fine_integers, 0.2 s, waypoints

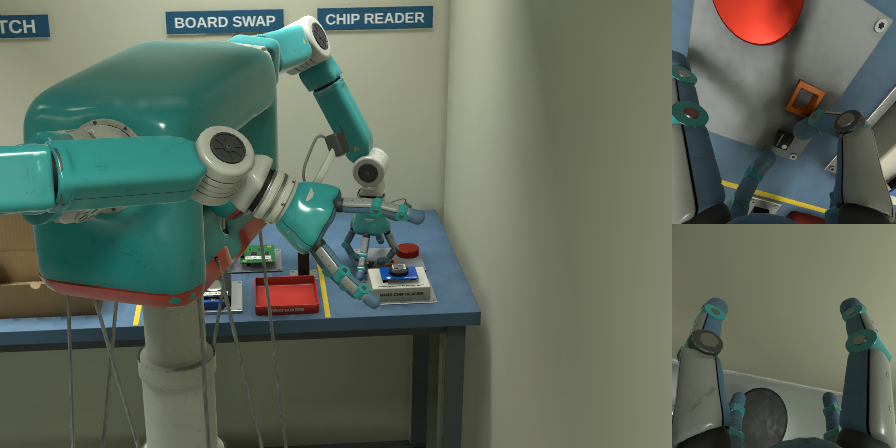R 425 -330 475, 84 22 -50, 6 -94 -32, 126, tips 0 -73 123, 72 0 123, 0 72 123, -72 0 123. L 161 632 14, 0 0 -100, 100 1 0, 29, tips 0 21 112, 96 0 109, 0 -21 111, -90 0 114. Base. Camera 704 -1465 993, -26 89 -38, 96 28 -1
42513,-33001,47473,-24709,1540,-13583,12610,0,-7255,12322,7237,0,12328,0,7242,12326,-7238,0,12328,16080,63165,1404,-22064,-22356,81,2896,0,2117,11152,9572,0,10904,0,-2119,11142,-8989,0,11390,0,0,0

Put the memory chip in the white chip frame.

42532,-33031,47464,-24707,1546,-13582,12610,0,-7253,12323,7235,0,12329,0,7235,12329,-7235,0,12329,16050,63151,1184,-22066,-22341,56,2917,0,2108,11150,9600,0,10878,0,-2107,11148,-9446,0,10983,-26,2,-2
